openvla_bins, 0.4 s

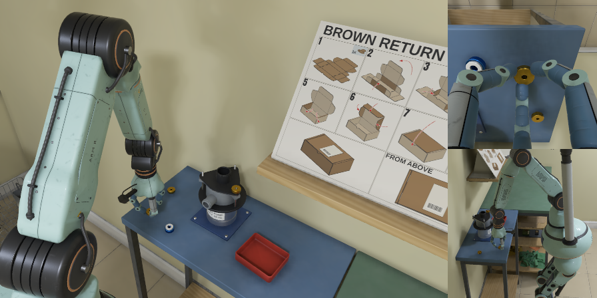R -222 186 1071, -4 81 58, -42 -54 73, 20, tips 0 -16 146, 18 10 147, -16 9 146. Base. Camera 834, 4 -80 -59

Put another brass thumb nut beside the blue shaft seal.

128 142 138 128 128 128 10 128 128 128 128 128 128 128 128 128 128 128 128
